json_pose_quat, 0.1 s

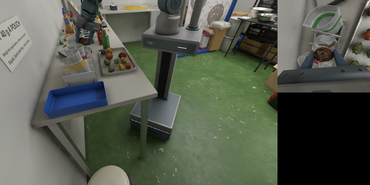R 429 -354 995, 19 -39 -90, -84 41 -35, 54. Base. Camera 938 191 1236, -69 -30 -66, -40 92 0
{"arm": {"position": [0.429, -0.354, 0.995], "rotation": [0.016, 0.494, -0.841, 0.220], "gripper": 0.054}, "base": [0.000, 0.000, 0.000]}

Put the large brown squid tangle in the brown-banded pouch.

{"arm": {"position": [0.430, -0.361, 0.980], "rotation": [0.016, 0.490, -0.841, 0.228], "gripper": 0.053}, "base": [0.000, 0.000, -0.001]}
